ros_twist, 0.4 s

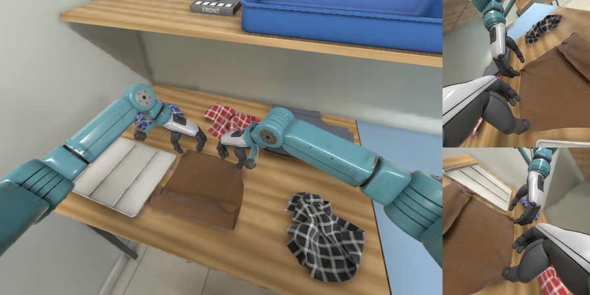R 540 37 831, 0 0 -100, 57 82 0, 43, tips 15 18 124, 21 76 125, 4 76 125. L 564 179 831, 0 0 -100, -29 96 0, 43, tips 15 -18 125, 21 -76 126, 4 -76 126. Base. Head 9 49. Camera 160 12 1323, 65 10 -75, 15 -99 0

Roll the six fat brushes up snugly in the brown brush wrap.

right_twist: {linear: {x: 0.015, y: -0.006, z: -0.013}, angular: {x: 0.00, y: 0.00, z: 0.45}}
right_gripper: {position: 0.044}
right_thumb: {thumb_x: 0.000, thumb_y: 0.000, thumb_z: 0.000}
right_index: {index_x: 0.000, index_y: 0.000, index_z: 0.000}
right_middle: {middle_x: 0.000, middle_y: 0.000, middle_z: 0.000}
left_twist: {linear: {x: 0.018, y: -0.002, z: -0.013}, angular: {x: 0.00, y: 0.00, z: -0.44}}
left_gripper: {position: 0.043}
left_thumb: {thumb_x: 0.000, thumb_y: 0.000, thumb_z: 0.000}
left_index: {index_x: 0.000, index_y: 0.000, index_z: 0.000}
left_middle: {middle_x: 0.000, middle_y: 0.000, middle_z: 0.000}
cmd_vel: {linear: {x: 0.000, y: 0.000}, angular: {z: 0.000}}
head: {pan: 0.00, tilt: 0.00}
